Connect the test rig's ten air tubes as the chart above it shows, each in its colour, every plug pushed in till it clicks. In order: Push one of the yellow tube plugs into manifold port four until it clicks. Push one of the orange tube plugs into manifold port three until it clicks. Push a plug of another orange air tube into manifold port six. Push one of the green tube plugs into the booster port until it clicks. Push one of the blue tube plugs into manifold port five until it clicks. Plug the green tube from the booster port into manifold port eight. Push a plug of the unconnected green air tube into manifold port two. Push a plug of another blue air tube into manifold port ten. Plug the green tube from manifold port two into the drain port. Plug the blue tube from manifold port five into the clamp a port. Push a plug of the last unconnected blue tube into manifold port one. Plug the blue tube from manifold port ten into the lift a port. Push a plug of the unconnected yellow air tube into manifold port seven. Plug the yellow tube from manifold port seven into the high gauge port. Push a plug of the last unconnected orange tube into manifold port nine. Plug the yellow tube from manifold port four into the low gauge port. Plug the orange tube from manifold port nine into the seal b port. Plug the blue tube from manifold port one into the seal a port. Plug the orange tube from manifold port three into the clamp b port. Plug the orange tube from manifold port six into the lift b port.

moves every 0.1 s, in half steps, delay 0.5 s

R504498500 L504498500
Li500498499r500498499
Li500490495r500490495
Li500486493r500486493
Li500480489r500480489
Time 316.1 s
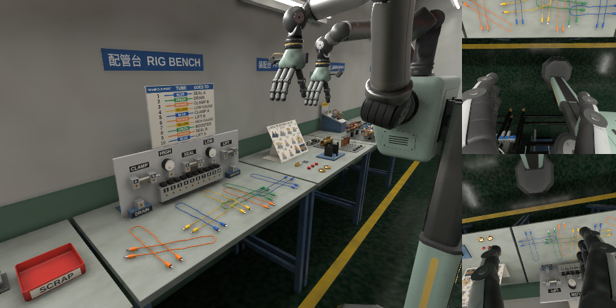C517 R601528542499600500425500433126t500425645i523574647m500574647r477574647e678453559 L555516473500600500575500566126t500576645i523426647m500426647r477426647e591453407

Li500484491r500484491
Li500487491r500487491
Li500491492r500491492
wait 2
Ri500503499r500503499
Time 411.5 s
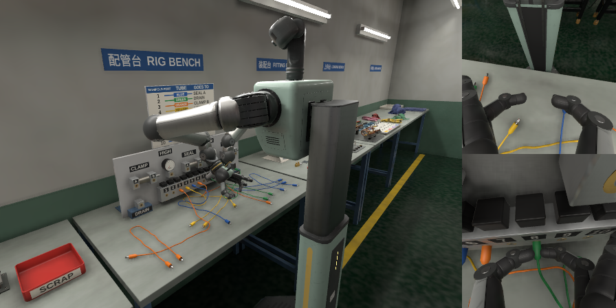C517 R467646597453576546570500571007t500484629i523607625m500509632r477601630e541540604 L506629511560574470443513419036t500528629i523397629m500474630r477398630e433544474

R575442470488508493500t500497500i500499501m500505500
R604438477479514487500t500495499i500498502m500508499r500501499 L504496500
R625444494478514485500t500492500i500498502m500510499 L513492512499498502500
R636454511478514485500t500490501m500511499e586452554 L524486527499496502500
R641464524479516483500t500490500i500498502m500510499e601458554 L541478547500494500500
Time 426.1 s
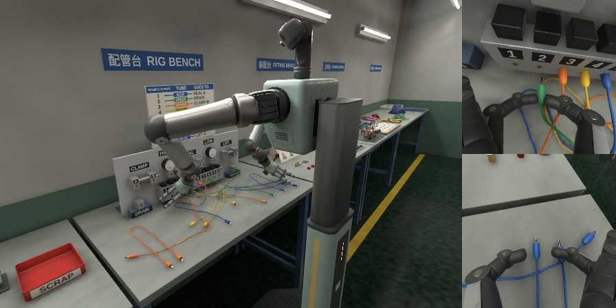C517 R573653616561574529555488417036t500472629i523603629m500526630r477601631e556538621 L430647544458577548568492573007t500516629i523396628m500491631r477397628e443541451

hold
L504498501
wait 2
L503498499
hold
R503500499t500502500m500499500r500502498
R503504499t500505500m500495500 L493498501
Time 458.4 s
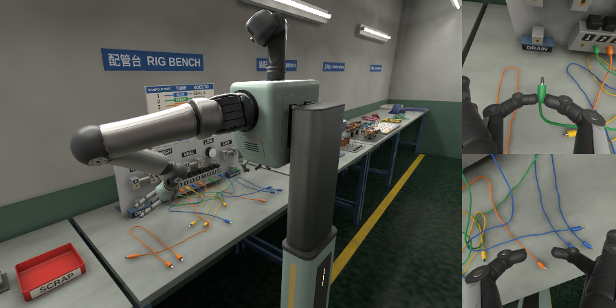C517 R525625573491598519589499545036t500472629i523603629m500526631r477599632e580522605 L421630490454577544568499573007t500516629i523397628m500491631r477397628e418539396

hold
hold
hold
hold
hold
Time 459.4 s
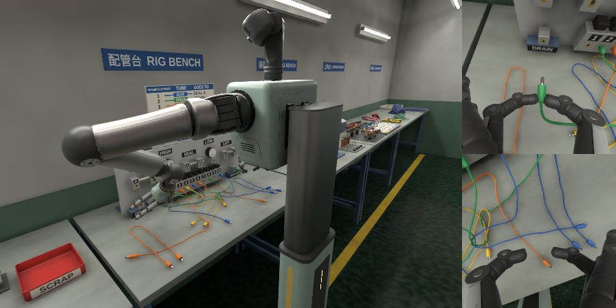C517 R523625571491598519589500545036t500472629i523603629m500526631r477599632e577522602 L419629488454577543568500573007t500516629i523397628m500491631r477397628e416539393

L439542560
L446528554
L455516542
L467506530
L477502521e494498530
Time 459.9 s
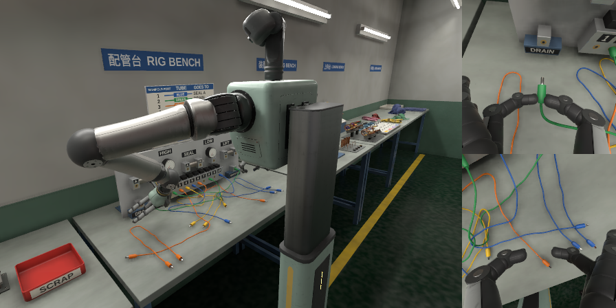C517 R523625571491598519589500545036t500472629i523603629m500526631r477599632e577522602 L412638495454577543568500573007t500516629i523397628m500491631r477397628e413543401

L489500511
L497498503
hold
hold
hold
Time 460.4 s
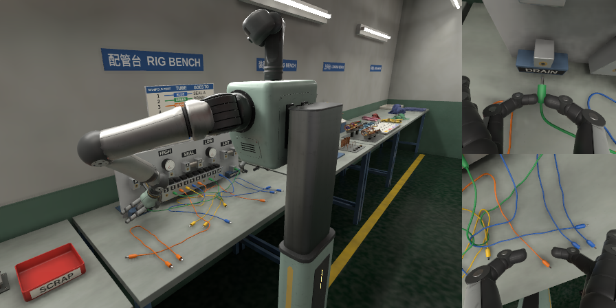C517 R523625571491598519589500545036t500472629i523603629m500526631r477599632e577522602 L398646508454578543568500573007t500516629i523397628m500491631r477397628e410546414

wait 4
L501498498
hold
hold
L501498498
hold
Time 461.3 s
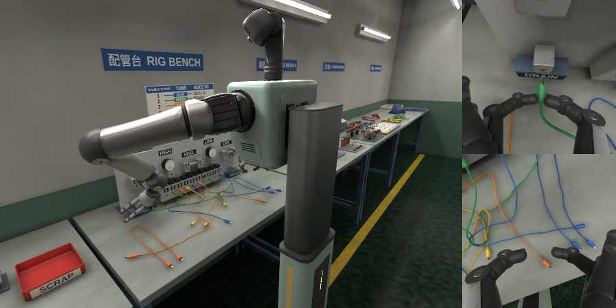C517 R523625571491598519589500545036t500472629i523603629m500526631r477599632e577522602 L396646510454578543568500573007t500516629i523397628m500491631r477397628e410546416

L500498500
L496498505
L492496510
L493496508
L494498504
L494500504
L493498506
L493498508
L490498509
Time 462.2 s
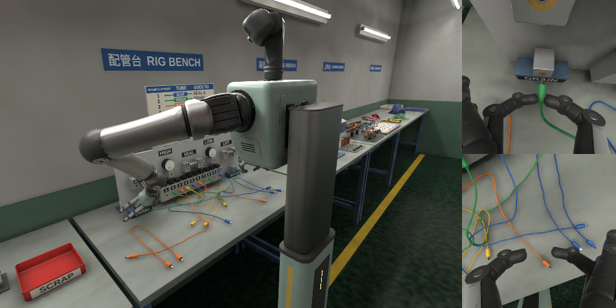C517 R523625571491598519589500545036t500472629i523603629m500526631r477599632e577522602 L395646511454577543568500573007t500516629i523397628m500491631r477397628e410546417

L490496509
L490496509
L493496506
L493496506
hold
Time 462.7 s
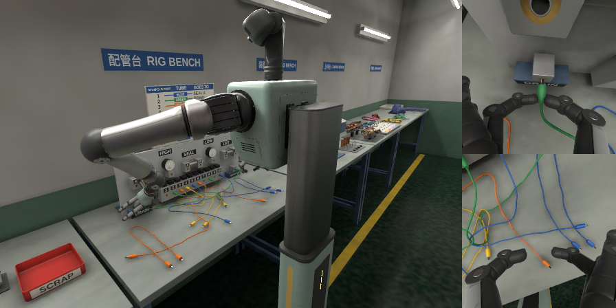C517 R524625571491598519589500545036t500472629i523603629m500526631r477599632e577522602 L393646513454578543568500573007t500516629i523397628m500491631r477397628e409546419

L494496504
Lt500487492m500520485
L497496501t500496498m500508496
L501496498t500501500m500501500
L503496499m500499500
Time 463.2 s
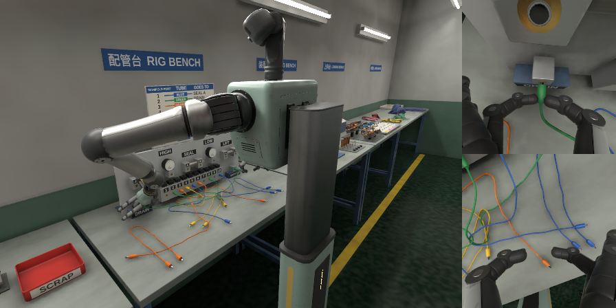C517 R524625571491598519589500545036t500472629i523603629m500526631r477599632e577522602 L392646514454578543568500573007t500516629i523397628m500491631r477397628e409546420

L504498495t500501500
L509502489t500501500m500498500
L513506484t500503500m500497500
L512504487t500505500m500493500
L505502493t500504500i500500501
Lt500501500r500501501
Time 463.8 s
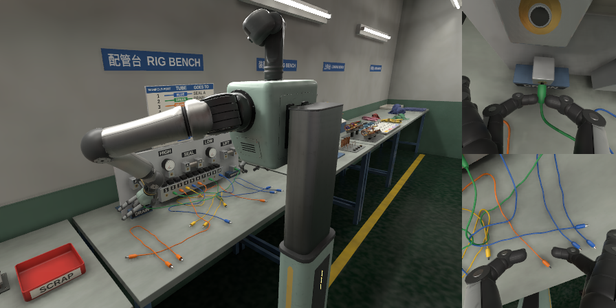C517 R523626571491598518589500545036t500472629i523603629m500526631r477599632e577522602 L392646514454578543568500573009t500518629i523397628m500491631r477397628e409546419

Lt500499500i500501501
Lt500497500
hold
Lt500497500i500499499m500502500
Lt500495500m500505500
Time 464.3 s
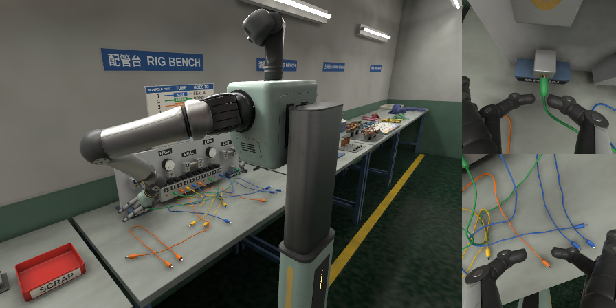C517 R523625571491598519589500545036t500472629i523603629m500526631r477599632e577522602 L394647511454577543568500573018t500521629i523396628m500485631r477397628e410546418

Lt500499500
Lt500501500m500505500
Lm500505500
Lt500501500m500505500
Lm500506500
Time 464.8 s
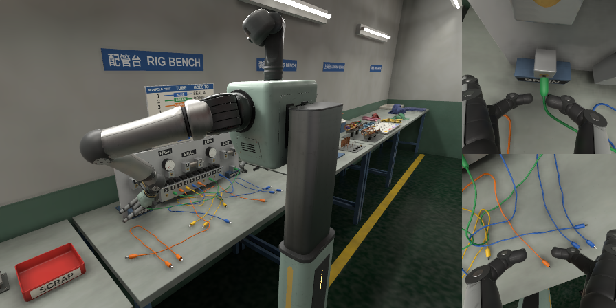C517 R523625571491598519589500545036t500472629i523603629m500526631r477599632e577522602 L394647511454578543568500573018t500519629i523401632m500484631r477397629e410546418

Lt500498499m500501499
Lt500493498i500498498m500507496r500502502
Lt500487494i500501501m500515489r500505505
Lt500483490i500504503m500522483r500506505
L500498500t500482489i500506505m500523482r500506505
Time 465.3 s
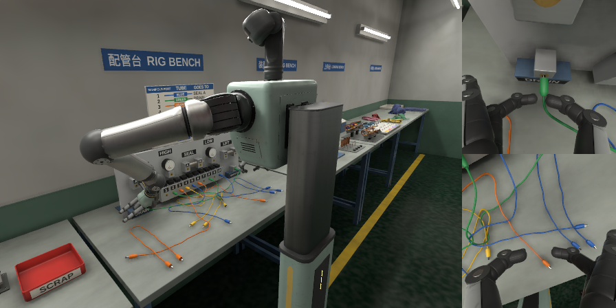C517 R523625571491598519589500545036t500472629i523603629m500526631r477599632e577522602 L394647511454578543568500573010t500519629i523400632m500491631r477397629e410546418

Lt500483490i500507505m500521484r500506505
L497500501t500483490i500507505r500506505
L494502504m500521484r500507505
L489502506t500483489i500506504
L485498509t500482489i500505503m500522483
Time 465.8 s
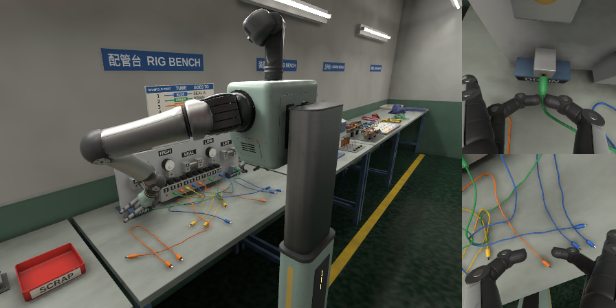C517 R524625571491598519589500545036t500472629i523603629m500526631r477599632e577522602 L394647511454578543568500573000t500515628i523402633m500498628r477401633e410546418

L484494513r500503502
L480492518r500503502
L477492519i500503501
L477492519t500483488i500503501
L481494516i500503501
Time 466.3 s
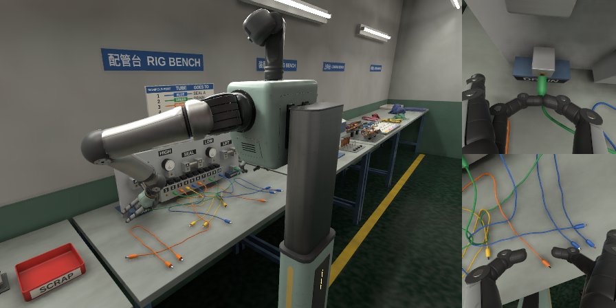C517 R524625571491598519589500545036t500472629i523603629m500526631r477599632e577522602 L394648512454578543569500573000t500513629i523411640m500499628r477410639e410547418

Li500504502
Li500505502
hold
hold
hold
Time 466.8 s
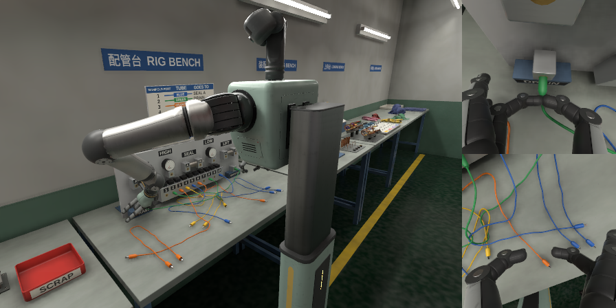C517 R524625571491598519589500545036t500472629i523603629m500526631r477599632e577522602 L393648512455578543569500572000t500512629i523417643m500499628r477413641e410547420

hold
hold
hold
hold
R504502501496510499500 L487494510t500483489
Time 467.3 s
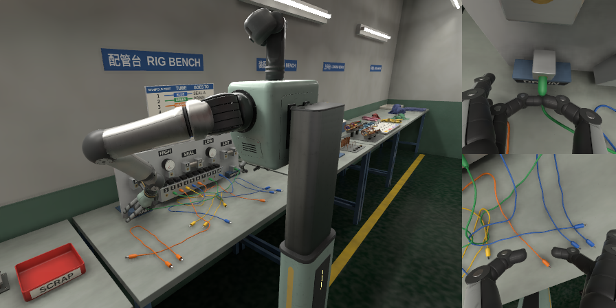C517 R524625571491598519589500545036t500472629i523603629m500526631r477599632e577522602 L393648513455578543569500572000t500512628i523422645m500499628r477414642e410547420

R508506501493522495500 L494494504t500489493i500494497m500514490r500496497
R514508502490536492500 L500494500t500503498i500486493m500494499r500489492
R521510502489548489500 L503490497t500513501i500481489m500478502
R527510502490560487500 L516476487501494496500t500516500m500474502r500490492
R530510501489564485500 L529464477502488490500t500516501i500487490m500474502r500491493
